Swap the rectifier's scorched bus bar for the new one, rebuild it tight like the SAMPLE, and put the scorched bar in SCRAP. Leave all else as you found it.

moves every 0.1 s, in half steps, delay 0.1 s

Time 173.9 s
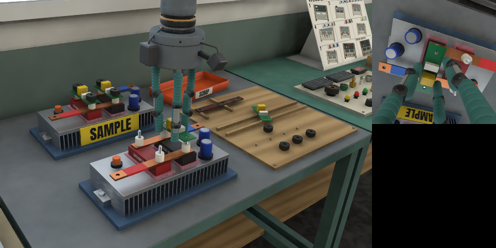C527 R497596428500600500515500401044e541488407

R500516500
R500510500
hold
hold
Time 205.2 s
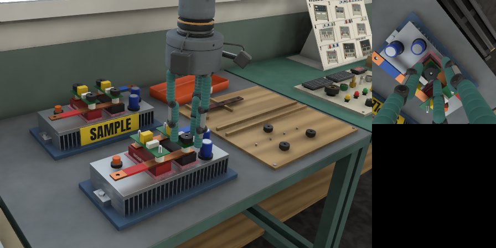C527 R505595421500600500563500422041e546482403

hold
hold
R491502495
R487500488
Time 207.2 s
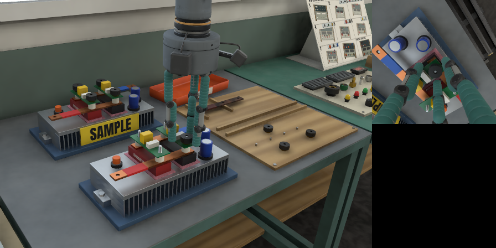C527 R504596423500600500569500428041e545483405

hold
hold
hold
R501500497
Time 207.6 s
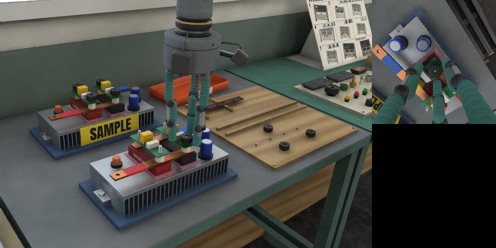C527 R504596423500600500569500428041e545483405

hold
hold
R500500500500500500473
hold
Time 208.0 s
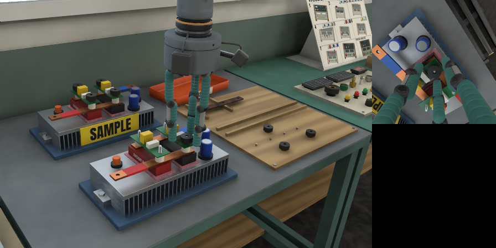C527 R504596422500600500569500428041e545483404

hold
hold
hold
hold
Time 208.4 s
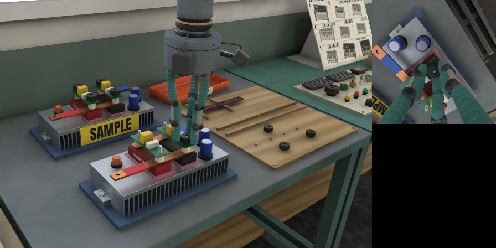C527 R504596422500600500569500428025e545483404

hold
hold
hold
R501500502500508500500
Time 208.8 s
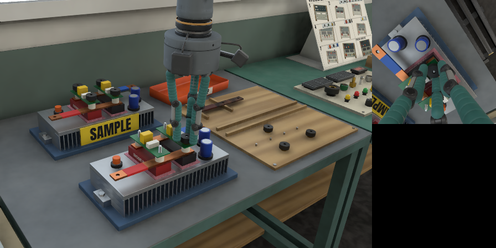C527 R504596422500600500569500427023e545483404

R501498502499518498500
R501498502499524498500
R501498502500524500500
R501498502500516500500
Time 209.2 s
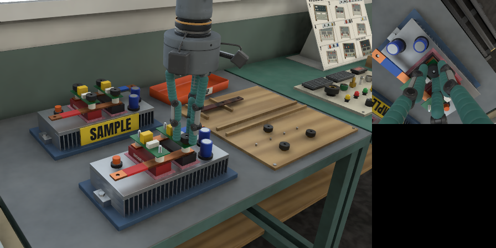C527 R504596422500600500562500421023e545483404

R501498502500508500500
hold
hold
R501498502500502500518
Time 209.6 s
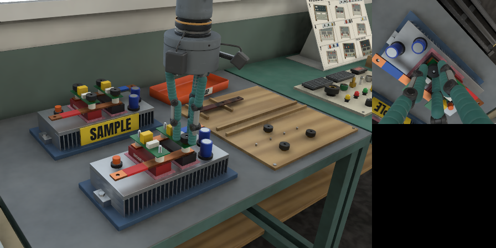C527 R504596422500600500556500417023e545483404

hold
hold
hold
R499502498
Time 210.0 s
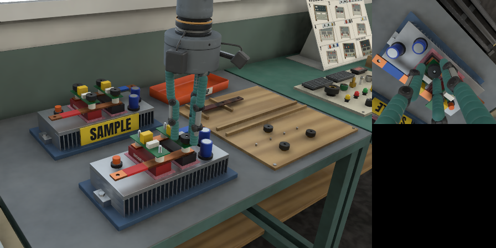C527 R504596422500600500556500417037e545483404

hold
R499492498
R500474500
R509462507
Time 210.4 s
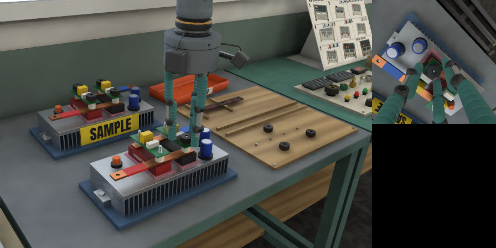C527 R504595422500600500556500417041e545483404

R528460517
R549474532500498500500
R570494547
R582510556499496498500
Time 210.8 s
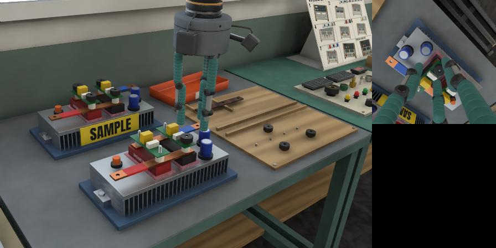C527 R510588426499600500556501417041e552478405

R587520558499496498500
R587526558
R585530557500498500500e528500538
R582532556502496499500
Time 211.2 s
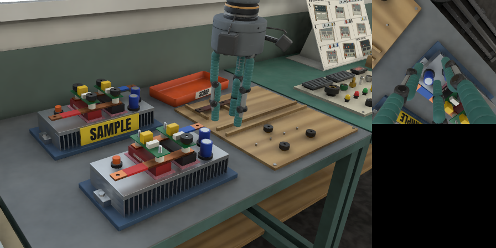C527 R529592438499600500558500419041e560475412

R584536555501496497500
R584538555501496497500
R582540556
R579542553501498497500
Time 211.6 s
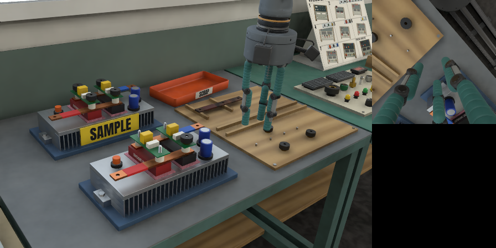C527 R547599450499600500561500420041e566476424

R577544549499496498500
R564542543
R547536533502498499500
R526524518
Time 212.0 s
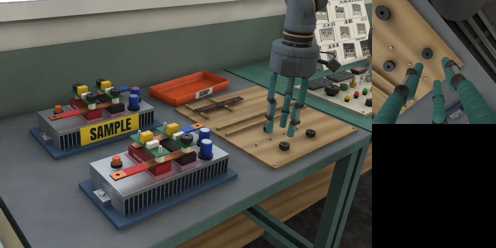C527 R563609460500600499562499422041e571480439

R510510505
hold
hold
hold
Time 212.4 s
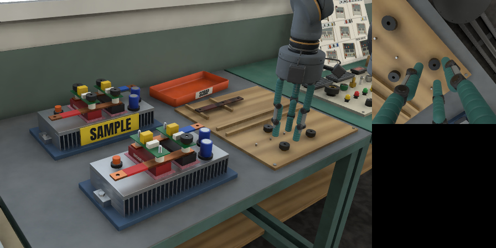C527 R567612462500600500563500422041e573483443

hold
R500498500
hold
hold
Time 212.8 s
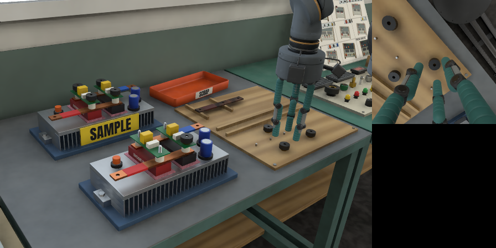C527 R567612462500600500563500422041e573482443

hold
R500522500500500500496
R500542500
R499544498
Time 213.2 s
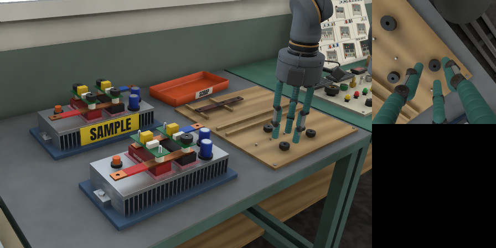C527 R567615462500600500563500422039e572484444

R500530500
R502516499
hold
hold
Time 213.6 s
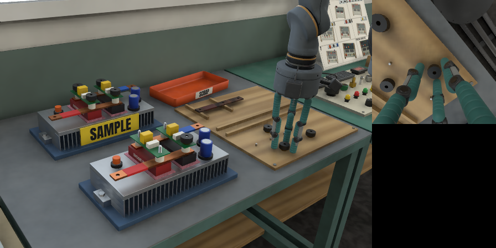C527 R567621462500600500563500422037e571489449

hold
R500500500500500500482
hold
hold
hold
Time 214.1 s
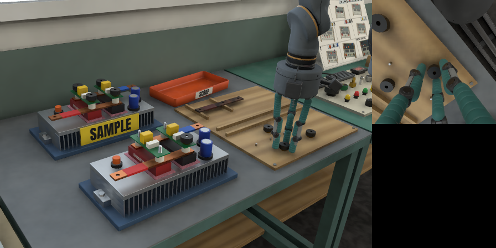C527 R567620462500600500563500422027e571489449

hold
hold
R500482500500500500494
R500450500
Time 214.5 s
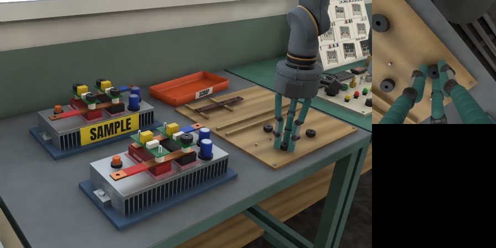C527 R567620462500600500563500422023e571489449

R490428491
R472422479
R450428466
R432438454
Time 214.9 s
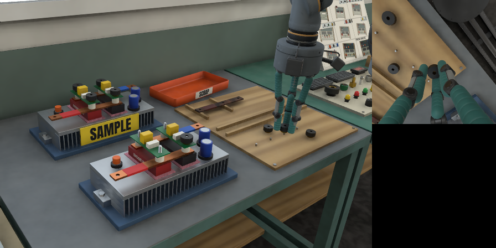C527 R563605460500600501563501422023e572479438

R420450445
R414460441
R414466439
R413470438
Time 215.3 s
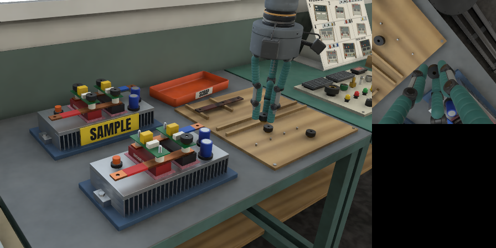C527 R546595448501600501563500422023e567474421

R411474438
R411478438
R411480438
R411482438
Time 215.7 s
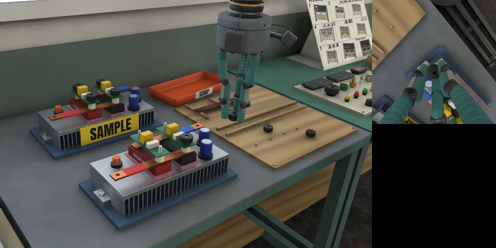C527 R527589435501600501563500422023e561474410

R409486439
R409490439
R411492438
R414496441
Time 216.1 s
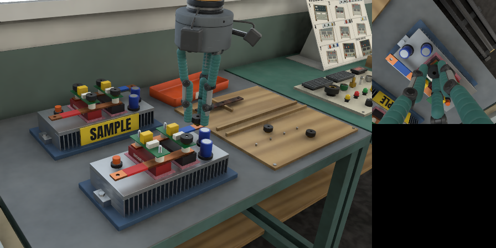C527 R507586422501600501562500422023e552478403

R426504450
R445514464
R467514481
R486506493
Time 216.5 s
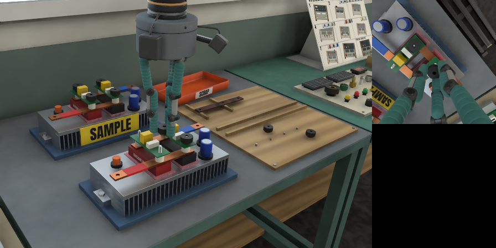C527 R493587412501600501563500422023e542484398

hold
R503500501
hold
R501508502
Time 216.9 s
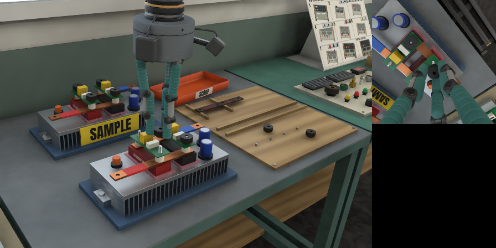C527 R492588412500600500563500422023e541484398

R501518502
R501522502
R501518502
R498516501
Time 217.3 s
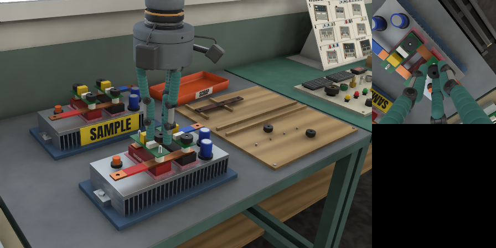C527 R492591412500600500563500422023e540486398

R500524500
R500524500
hold
hold
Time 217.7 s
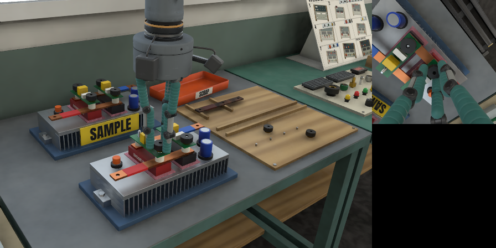C527 R492595412500600500563500422023e538488399

R500502500500500500518
hold
hold
hold
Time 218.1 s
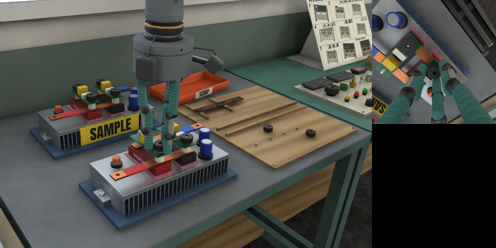C527 R492596412500600500563500422031e538488399

hold
hold
R499500498
R499500487
R500500474
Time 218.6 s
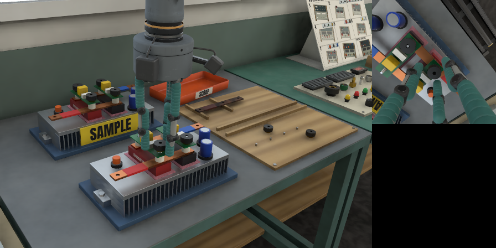C527 R492596412500600500563500422041e538488399

R508500465
R511500461
R497500454
R483498457
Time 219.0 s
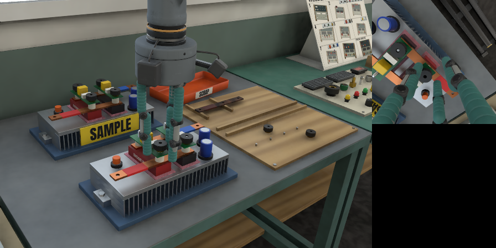C527 R494596407500600501562500422042e539487395

R501498480
R528500511
R516498545498500501500
R483498560
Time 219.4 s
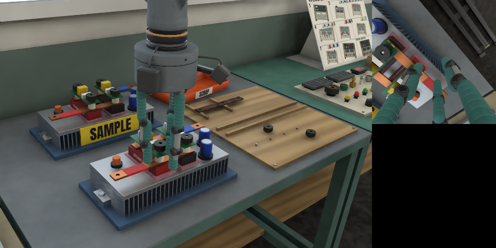C527 R495596402500600501563500422041e541486392

R466502539
R476504505
R500500483
R516498476
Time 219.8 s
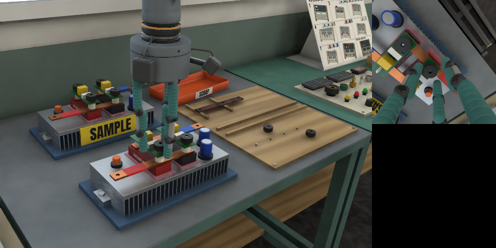C527 R491596410501600500563499422041e538488398

R515498466
R504498460
R489498461
R480498471
